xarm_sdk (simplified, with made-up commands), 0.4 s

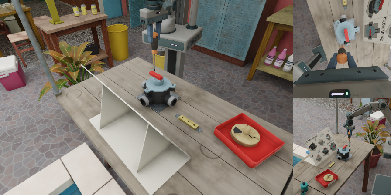R 563 220 286, -1 0 -100, 94 -34 -1, 30. Camera 1201 613 581, -63 -44 -65, -55 83 -3
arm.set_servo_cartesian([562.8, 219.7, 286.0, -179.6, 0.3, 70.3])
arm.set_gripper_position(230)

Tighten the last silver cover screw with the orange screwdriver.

arm.set_servo_cartesian([562.9, 221.0, 264.9, -179.5, 0.3, 75.1])
arm.set_gripper_position(155)
